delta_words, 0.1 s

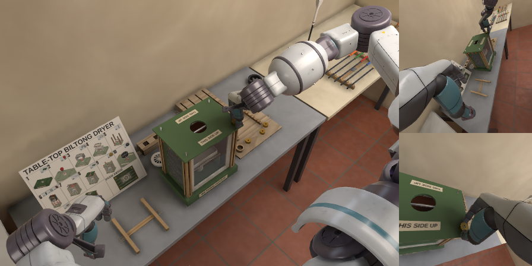R 135 943 891, 1 100 0, -18 0 98, 8, tips 18 38 153, 26 77 155, 9 55 87. L -253 803 372, 0 100 0, -8 0 -100, 77, tips 21 -9 154, 30 -106 155, 6 -107 154. Base. Camera 1241, 0 75 66, 100 0 0

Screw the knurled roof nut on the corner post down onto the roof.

R right 0 tipaway 0 open 1t503498500i498502500m500500500 L right 0t500500500i500500500m500500500 B500500500
